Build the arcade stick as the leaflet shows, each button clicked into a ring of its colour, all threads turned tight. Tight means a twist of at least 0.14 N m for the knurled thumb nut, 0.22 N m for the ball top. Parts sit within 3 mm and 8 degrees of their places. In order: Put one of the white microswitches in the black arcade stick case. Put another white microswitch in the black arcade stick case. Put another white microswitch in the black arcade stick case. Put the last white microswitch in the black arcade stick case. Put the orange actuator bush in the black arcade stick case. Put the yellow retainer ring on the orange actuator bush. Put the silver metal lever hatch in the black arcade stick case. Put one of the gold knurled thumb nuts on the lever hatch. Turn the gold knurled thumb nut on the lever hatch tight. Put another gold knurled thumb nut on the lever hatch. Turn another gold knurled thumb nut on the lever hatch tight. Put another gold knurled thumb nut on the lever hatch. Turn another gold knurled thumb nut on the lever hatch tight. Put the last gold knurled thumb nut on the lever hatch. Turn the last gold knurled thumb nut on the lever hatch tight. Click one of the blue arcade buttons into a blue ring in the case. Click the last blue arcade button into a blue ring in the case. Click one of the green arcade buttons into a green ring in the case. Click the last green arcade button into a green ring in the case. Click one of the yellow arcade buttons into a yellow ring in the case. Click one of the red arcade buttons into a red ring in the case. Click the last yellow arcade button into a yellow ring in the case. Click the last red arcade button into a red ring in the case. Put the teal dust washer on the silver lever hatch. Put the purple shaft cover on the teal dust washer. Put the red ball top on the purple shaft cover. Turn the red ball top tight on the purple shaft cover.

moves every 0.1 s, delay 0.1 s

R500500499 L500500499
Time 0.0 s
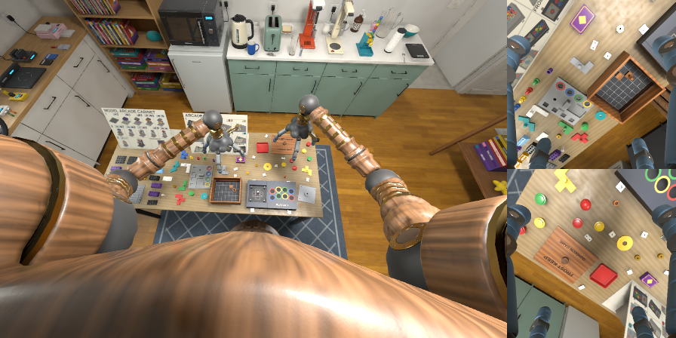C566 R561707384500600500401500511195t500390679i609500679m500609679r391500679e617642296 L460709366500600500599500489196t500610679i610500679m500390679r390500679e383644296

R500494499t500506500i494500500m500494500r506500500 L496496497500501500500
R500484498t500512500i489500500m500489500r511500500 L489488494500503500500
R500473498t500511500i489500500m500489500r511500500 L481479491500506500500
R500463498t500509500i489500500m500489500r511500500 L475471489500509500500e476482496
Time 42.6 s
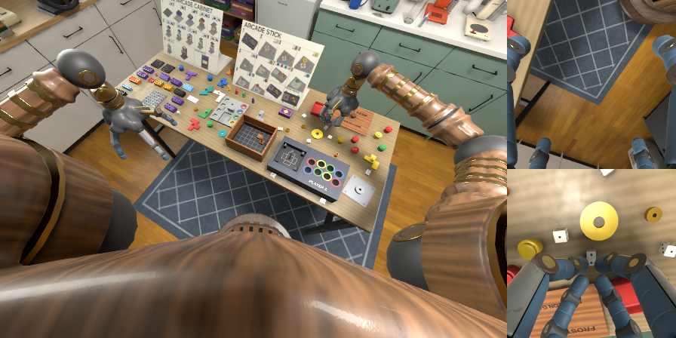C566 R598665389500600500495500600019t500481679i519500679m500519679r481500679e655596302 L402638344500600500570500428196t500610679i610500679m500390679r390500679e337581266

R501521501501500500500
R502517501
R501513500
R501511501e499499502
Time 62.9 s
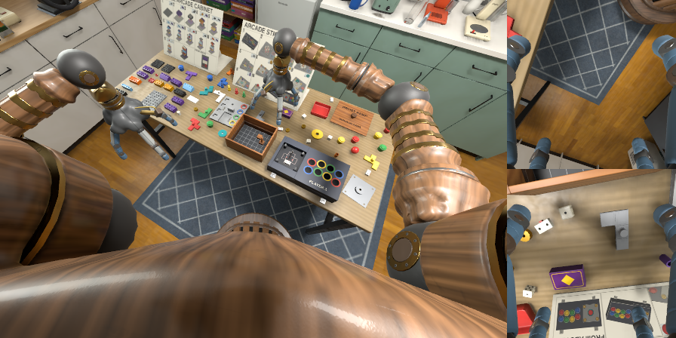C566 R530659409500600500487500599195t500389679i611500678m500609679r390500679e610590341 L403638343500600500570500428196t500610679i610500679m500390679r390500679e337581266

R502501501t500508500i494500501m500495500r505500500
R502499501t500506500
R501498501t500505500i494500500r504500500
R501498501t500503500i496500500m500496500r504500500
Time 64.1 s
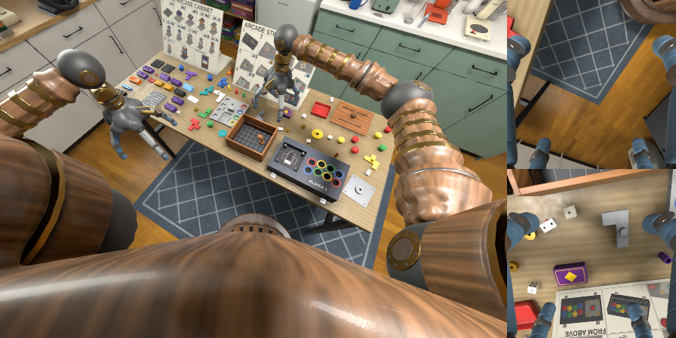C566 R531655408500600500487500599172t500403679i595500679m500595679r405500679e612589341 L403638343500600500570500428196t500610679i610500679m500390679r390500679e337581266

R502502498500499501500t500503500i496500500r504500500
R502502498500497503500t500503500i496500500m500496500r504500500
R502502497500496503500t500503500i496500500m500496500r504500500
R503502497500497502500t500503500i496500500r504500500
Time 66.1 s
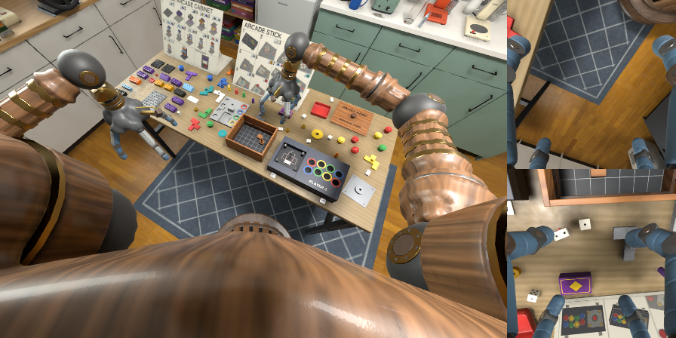C566 R533657401490599501474497597129t500424679i570500679m500572679r429500679e622594334 L403638344500600500570500428196t500610679i610500679m500390679r390500679e337581266

R503502497500499501500t500505500i495500500m500495500r505500500
R502503498500498501500t500505500i495500500m500495500r505500500
R502503498t500505500i495500500m500495500r505500500
Rt500505500i495500500m500495500r505500500
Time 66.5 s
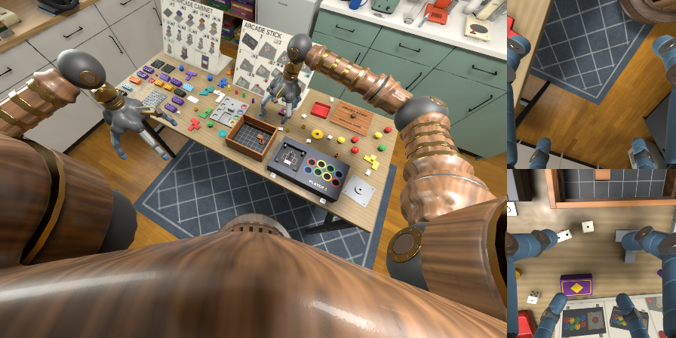C566 R534657400489599501472496596119t500429679i565500679m500568679r434500679e623595333 L403638344500600500570500428196t500610679i610500679m500390679r390500679e337581266

Rt500505500i495500500m500495500r505500500
Rt500505500i495500500m500495500r505500500
Rt500505500i495500500m500495500r505500500
R501502501500500501500t500505500i495500500m500495500r505500500
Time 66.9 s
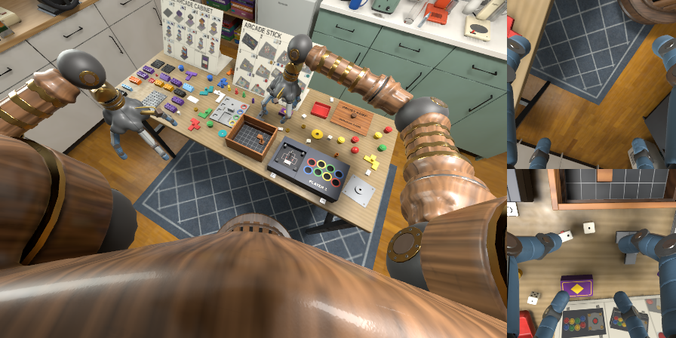C566 R534657399489599501472496596107t500436679i559500679m500562679r439500679e624595333 L403638344500600500570500428196t500610679i610500679m500390679r390500679e337581266

R502502499500499501500t500505500i494500500m500494500r506500500e500495502
R502502498500499501500t500505500i495500500m500494500r506500500
R503502498500499501500t500505500i495500500m500494500r506500500
R503503498500498501500t500505500i495500500m500494500r506500500
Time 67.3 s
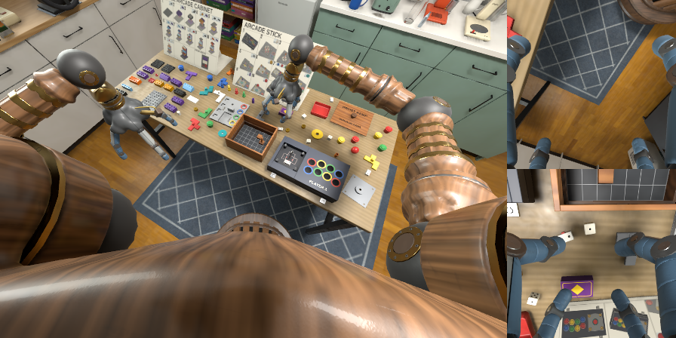C566 R534657398487599501471496596093t500442679i553500679m500555679r446500679e625594332 L403638344500600500570500428196t500610679i610500679m500390679r390500679e337581266

R502503497500498501500t500505500i495500500m500494500r506500500
R502503497500499502500t500505500i495500500m500494500r506500500
R502503497500499502500t500505500i495500500m500494500r506500500
R503502498500498501500t500505500i495500500m500494500r506500500
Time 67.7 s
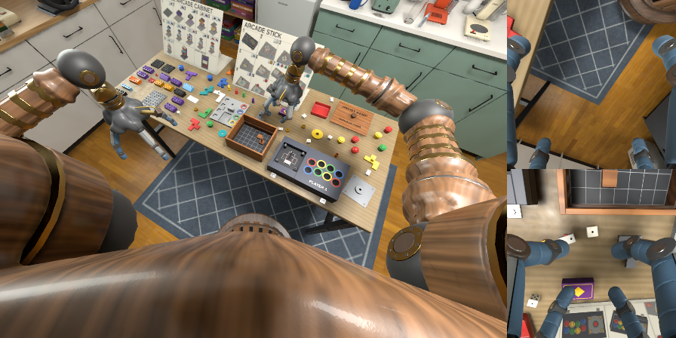C566 R534658397486599501469495595081t500448679i548500679m500549679r452500679e626595331 L403638344500600500570500428196t500610679i610500679m500390679r390500679e337581266

R503502498500498501500t500505500i495500500m500494500r506500500
R503503498t500505500i495500500m500494500r506500500
R502503497500499501500t500505500i495500500m500494500r506500500
R502502497500498501500t500505500i495500500m500494500r506500500
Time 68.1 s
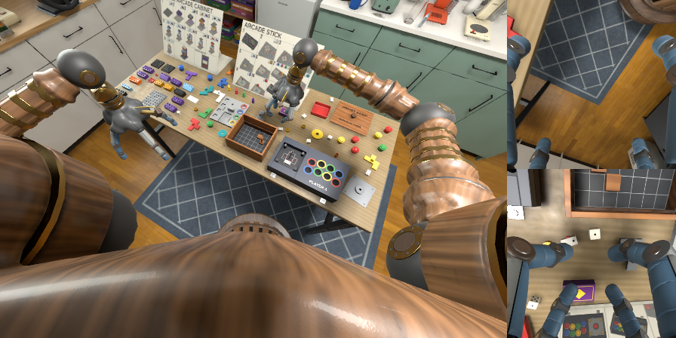C566 R535658395484599501467494594067t500455679i541500679m500541679r460500679e628597329 L403638344500600500570500428196t500610679i610500679m500390679r390500679e337581266

R502502498500498501500t500505500i494500500m500494500r506500500
R502503498500499501500t500505500i494500500m500494500r506500500
R503503497500499502500t500505500i494500500m500494500r506500500
R503502497500498502500t500505500i494500500m500494500r506500500
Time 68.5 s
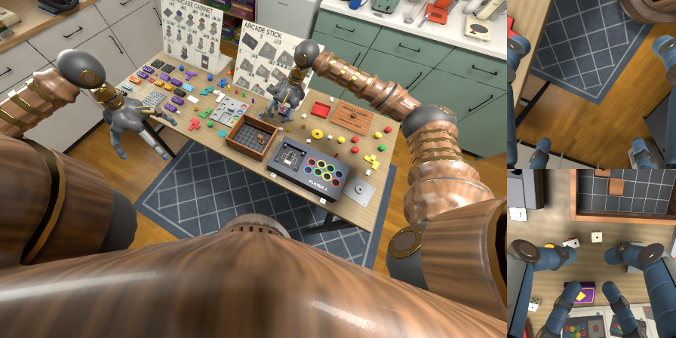C566 R535658394483598501465493593054t500461679i535500679m500534679r467500679e630598327 L403638344500600500570500428196t500610679i610500679m500390679r390500679e337581266

R503502498t500505500i494500500m500494500r506500500
R502503498500499501500t500505500i494500500m500494500r506500500
R502503497500498501500t500505500i494500500m500494500r506500500
R502503497500498501500t500505500i494500500m500494500r506500500
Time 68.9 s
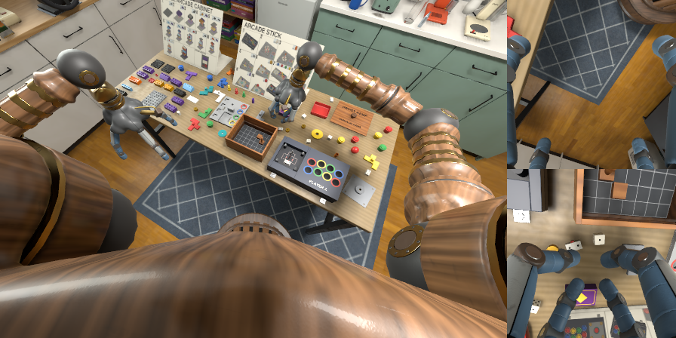C566 R536658392481598501463492592041t500467679i528500679m500528680r474500680e631599326 L403638344500600500570500428196t500610679i610500679m500390679r390500679e337581266

R502502498500499501500t500505500i494500499m500493499r507500499
R502502498500499502500t500505500i494500499m500493499r507500499
R503503498t500505500i494500500m500494500r506500500
R503503497500498501500t500505500i495500500m500495500r505500500
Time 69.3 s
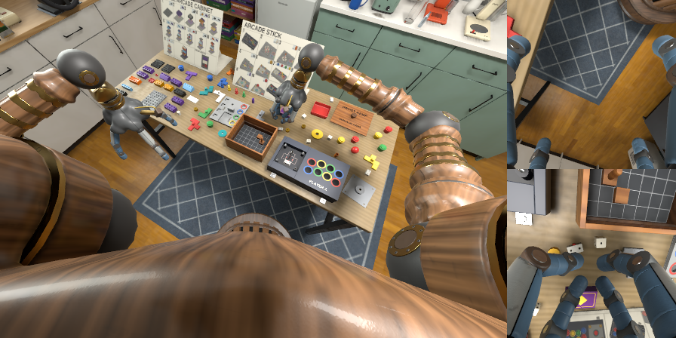C566 R537659391479598501461491592027t500474679i521500679m500520679r481500679e633600324 L403638344500600500570500428196t500610679i610500679m500390679r390500679e337581266

R502502497500498501500t500505500i495500500m500495500r505500500
R502502498500498501500t500505500i494500500m500494500r506500500
R503503498500498502500t500506500i495500500m500494500r506500500
R503503497500498502500t500506500i494500500m500494500r506500500
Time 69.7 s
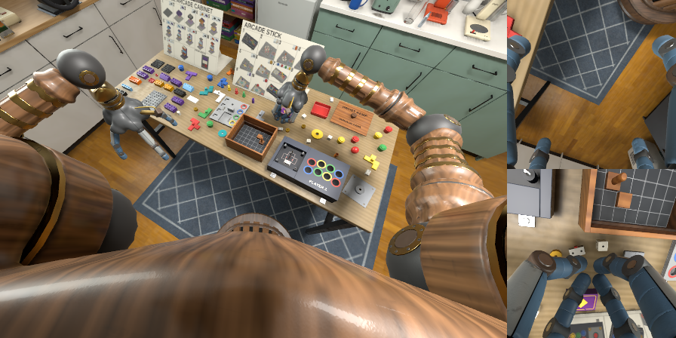C566 R537659390477597500458490590015t500480679i516500679m500514680r487500680e634601322 L403638344500600500570500428196t500610679i610500679m500390679r390500679e337581267

R503504496500497502500t500506499i494500499m500493499r507500499
R503507496500497502500t500506500i494500500m500493499
R503512496t500505500i493500499e501502498
R502513497t500506500e500500500
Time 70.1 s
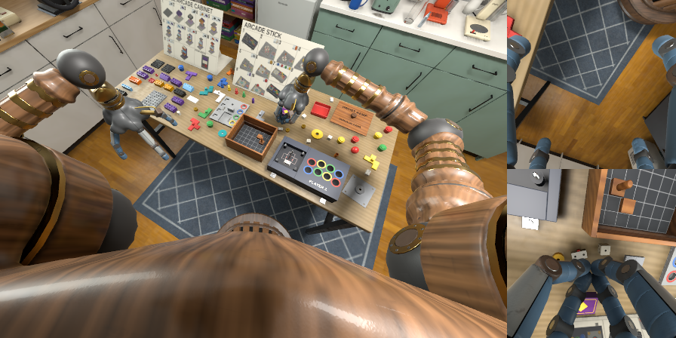C566 R538661387475597500455489589006t500486680i512500681m500511681r490499681e636603320 L403638344500600500570500428196t500610679i610500679m500390679r390500679e337581267

R501508499t500507499e498500502
R501504500t500504498i493500497m500493496r507501497
Rt500506496i490500495m500489494r510500495
Rt500506496
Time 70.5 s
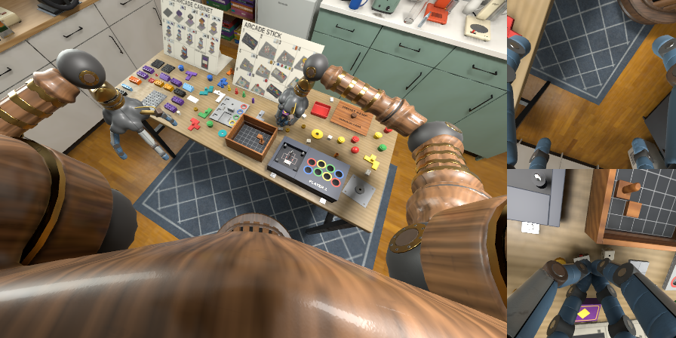C566 R538663387474597500455489589004t500488681i511500681m500512682r489500681e636604319 L403638344500600500570500428196t500610679i610500679m500390679r390500679e337581267

R502506501m501490495
R502515501r509500495
R502521501
R502519501r508499495
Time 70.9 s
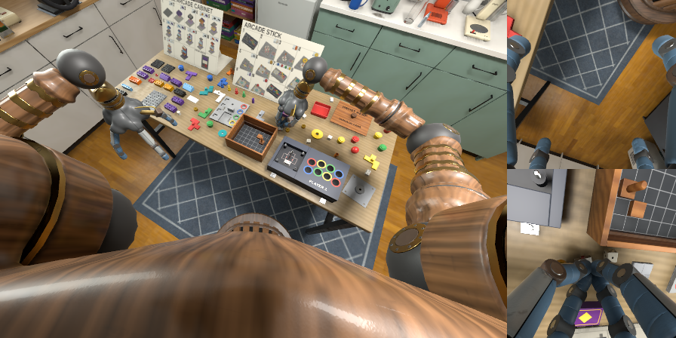C566 R538667387475597499455489589004t500488680i510500681m500511681r490500681e636605319 L403638344500600500570500428196t500610679i610500679m500390679r390500679e337581267

R502515501t500506497i491499495m501491495
R501512501
R501510501
Ri492499495
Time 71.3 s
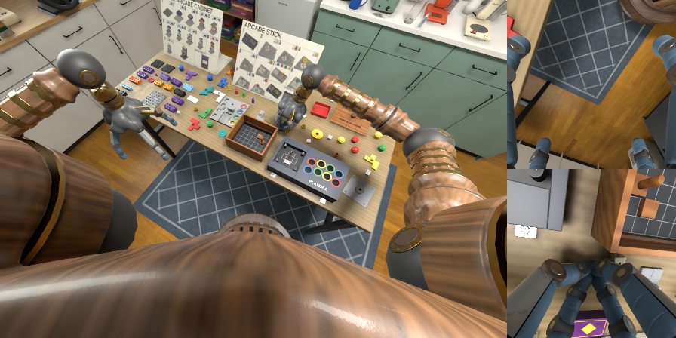C566 R539672387474597500455489589004t500488680i510499681m500511681r491499680e635609318 L403638344500600500570500428196t500610679i610500679m500390679r390500679e337581267

R503506502
R508505508i491500495
R514505513i489500497m500487497r510499499e500493504
R517505514r510500499
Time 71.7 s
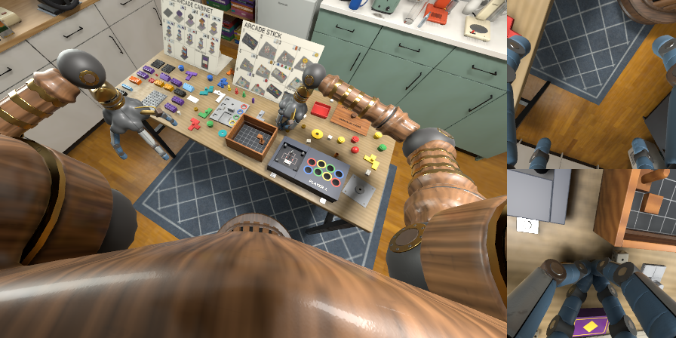C566 R541672390474597500455488589005t500487680i511499681m501512682r493500680e635608318 L403638344500600500570500428196t500610679i610500679m500390679r390500679e338581267

R519505512
R521507510500500500500t500508496i490501493m498488491r505500494
R522507509m497488491
R523506508
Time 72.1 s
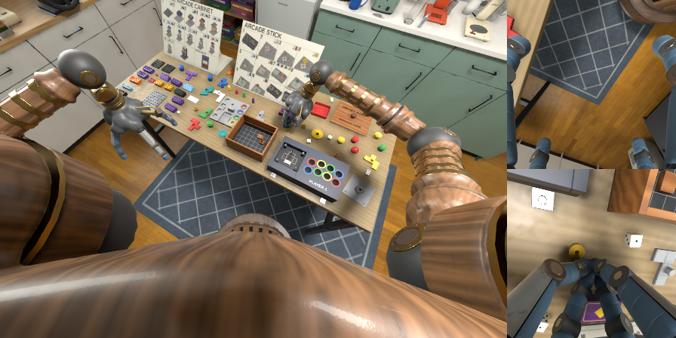C566 R549673394474597500455488589006t500487681i510499682m502512683r494500680e638607316 L403638344500600500570500428196t500610679i610500679m500390679r390500679e338581267

R522505507r505500496
R522504507m498488494e506494498
R522504507e506492499
R522504507t500506497m499488494r505498497
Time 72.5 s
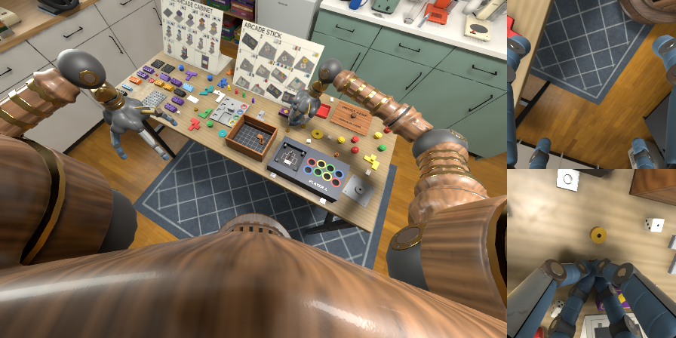C566 R558673396474597500455488589006t500488680i510500681m502513683r493501679e641605314 L403638344500600500570500428196t500610679i610500679m500390679r390500679e337581267

R522504507t500505497
R522504507m499488494
R522504505i492500495
R521504502t500505497m500489493
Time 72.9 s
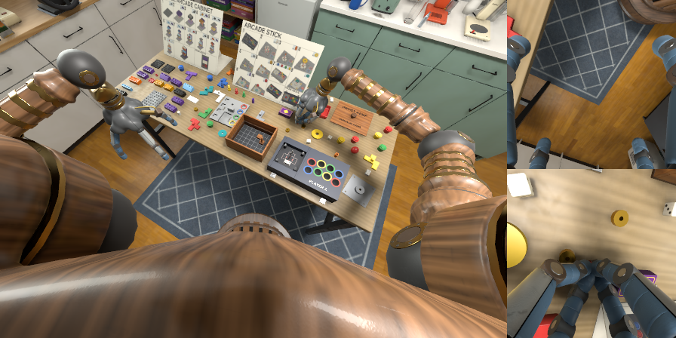C566 R566673399474597500455488589006t500488680i510500681m502513683r493501679e643605312 L403638344500600500570500428196t500610679i610500679m500390679r390500679e337581267

R518504500r505499497
R510504500t500504497i492501496m500489494r504499497
Rt500505498
Ri491500496r505499498
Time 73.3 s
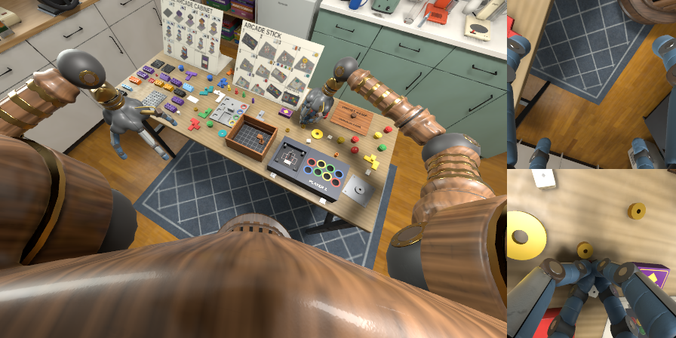C566 R571673399474597500455488589006t500488679i510500680m502514682r493501679e644605310 L403638344500600500570500428196t500610679i610500679m500390679r390500679e337581267

Rm499488495
R502499500i492500496m499489495r505499498
R502490501t500501498i498500497m499495496r499499499e503488504
R501481501t500495499i506500498m499502496r492499499
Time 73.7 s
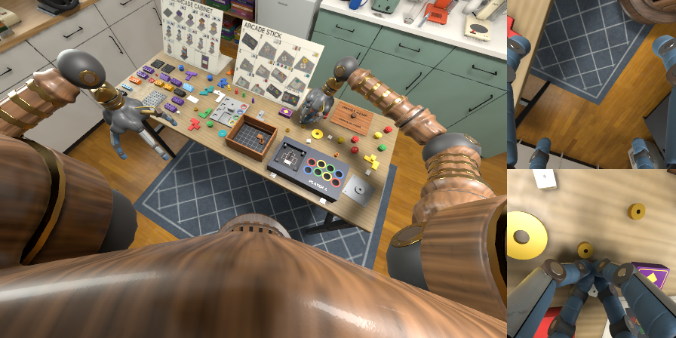C566 R571672398474597500455488589006t500488680i510500681m501513682r492501680e644605310 L403638344500600500570500428196t500610679i610500679m500390679r390500679e337581267

R501478501t500493499i509500499m499506497r489499500
R500484501
R501493501t500497500i506500500r494500501
hold
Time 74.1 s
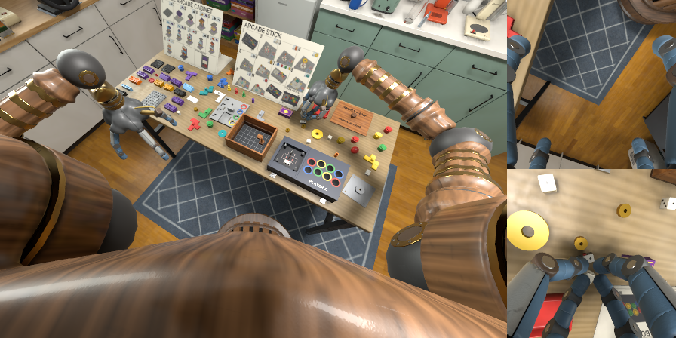C566 R571663398474597500455488589017t500481679i518500679m500518679r482500679e646600311 L402638344500600500570500428196t500610679i610500679m500390679r390500679e337581266

Ri501500500
hold
R501499501
R501491501
R501486501
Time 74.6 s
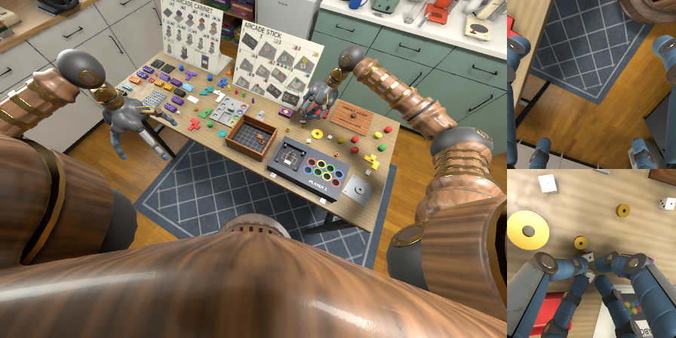C566 R571662398474597500455488589019t500481679i519500679m500519679r481500679e646600311 L402638344500600500570500428196t500610679i610500679m500390679r390500679e337581266

R501485501
R501489501
R501495501
hold
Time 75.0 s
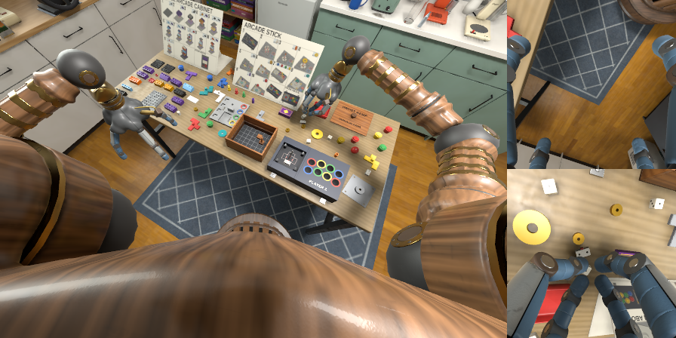C566 R571656398474597500455488589019t500481679i519500679m500519679r481500679e647597312 L403638344500600500570500428196t500610679i610500679m500390679r390500679e337581266

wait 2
Rt500491503i513500505m500509503r486500505
Rt500464509i542500509m500536508r451500510
Rt500439508i588500500m500567506r404500497
Rt500432500i601500483m500578497r392500476
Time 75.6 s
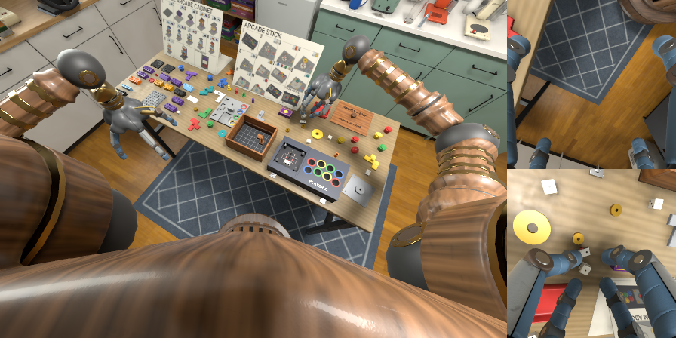C566 R571656398474597500455488589083t500447688i558500688m500550687r437500689e647597312 L402638344500600500570500428196t500610679i610500679m500390679r390500679e337581266

Rt500443491i579500476m500560492r427500476
Ri543500479r464500481
Rr484500489
Ri513500490r489500491
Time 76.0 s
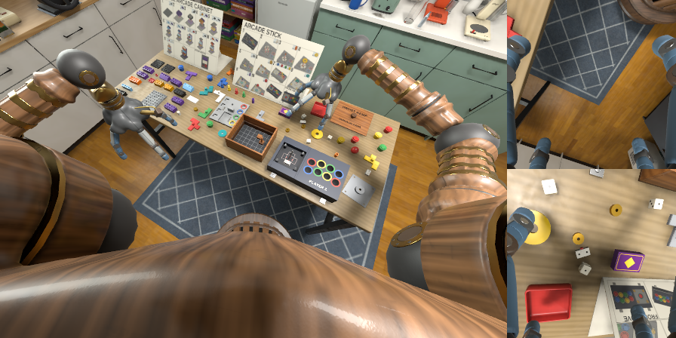C566 R571656398474597500455488589195t500391679i636500665m500609680r361500664e647597312 L402638344500600500570500428196t500610679i610500679m500390679r390500679e337581266

hold
Rt500512500i507500494m500495500
R501500501t500514500m500489500r498500498
R501499501m500489500
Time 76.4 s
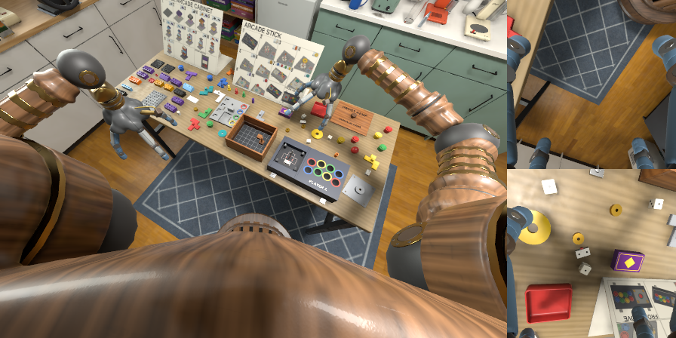C566 R571655398474597500455488589184t500400679i645500658m500604680r355500658e647597312 L402638344500600500570500428196t500610679i610500679m500390679r390500679e337581266

R501499501t500506499m500490499
R501499501t500505500m500490499
R501499501t500504500m500490499
R500500501t500505500m500489500
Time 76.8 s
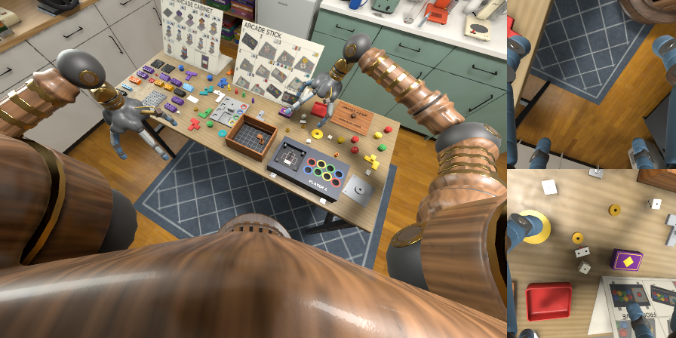C566 R571654398474597500455488589165t500407679i646500658m500592679r354500657e647596312 L402638344500600500570500428196t500610679i610500679m500390679r390500679e337581266

Rt500506500m500488500e500494503
R501503501500499500500t500507500m500487500
R501503501500497500500t500508500m500488500
R501503501500496499500t500508500m500488500
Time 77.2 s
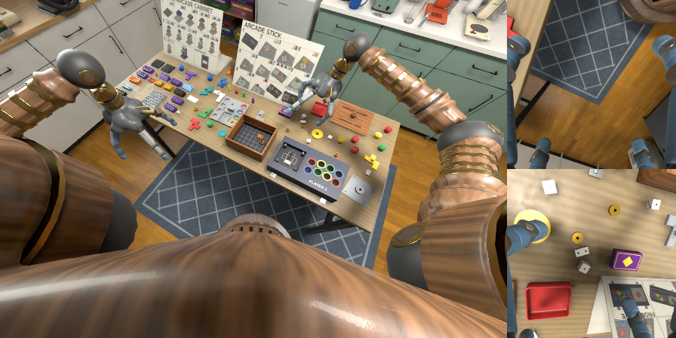C566 R570654398474597499453488588141t500416679i646500658m500576679r354500657e647595313 L402638344500600500570500428196t500610679i610500679m500390679r390500679e337581266

R501502501501496499500t500508500m500488500
R500503501501495499500t500508500m500488500
R501503501501494499500t500508500m500488500
R501503501500494498500t500508500m500488500
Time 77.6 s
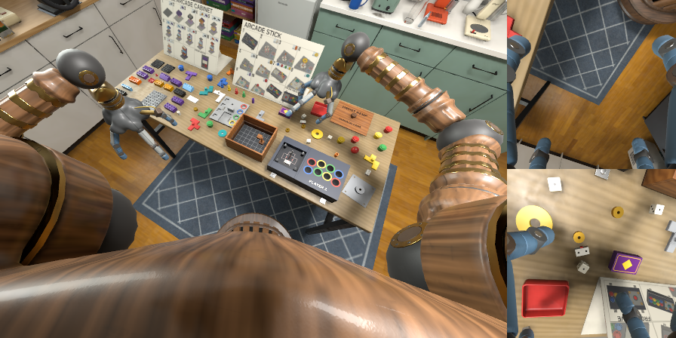C566 R570654399476597499447488584117t500426679i646500658m500563679r354500657e646594314 L402638344500600500570500428196t500610679i610500679m500390679r390500679e337581266

R501503501500494498500t500510500m500488500
R500503501501494499500t500512500m500488500
R501502501501494499500t500512500m500488500
R501503501501494498500t500512500m500488500
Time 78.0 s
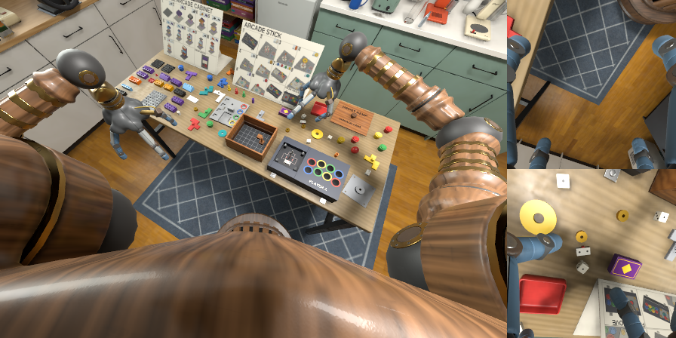C566 R570655398479598498439489578089t500439679i646500658m500548679r354500657e646594315 L403638344500600500570500428196t500610679i610500679m500390679r390500679e337581266

R501503501501493498500t500512500m500488500
R500504501501493498500t500512500m500488500
R500505501501493498500t500512500m500488500
R500505501501493498500t500512500m500494500e496492507
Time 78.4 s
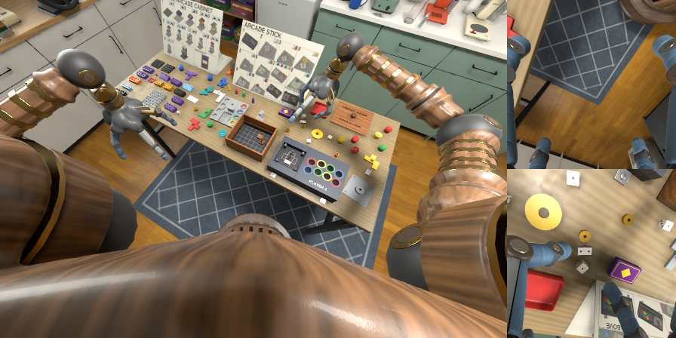C566 R570656398482598497431489571061t500454679i646500658m500535679r354500657e645593316 L403638344500600500570500428196t500610679i610500679m500390679r390500679e337581266

R501505501501492498500t500512500m500494500e497490507
R500505501501492498500t500512500e496493507
R500506501500493498500t500502499i499500501m500495498r501500501
R501505501500494499500t500502499i495500505m500494498r505500504
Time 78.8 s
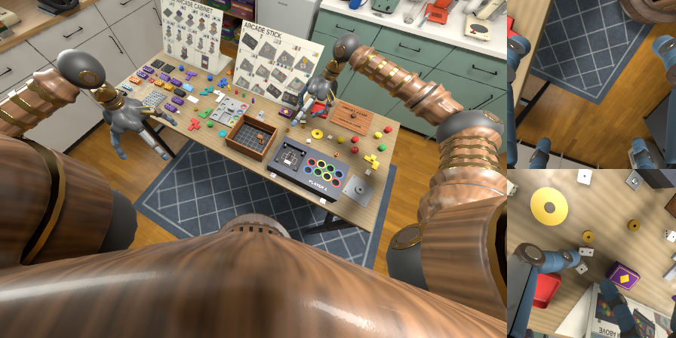C566 R570657398486599497422491562042t500468679i646500658m500529679r354500657e644591318 L403638344500600500570500428196t500610679i610500679m500390679r390500679e337581266

Rt500504500i501500500m499500500r499500500
Rt500505499i499500501m500497499r501500501
Ri498500502r504500504
Rt500501501i502500498m500502501r499500499
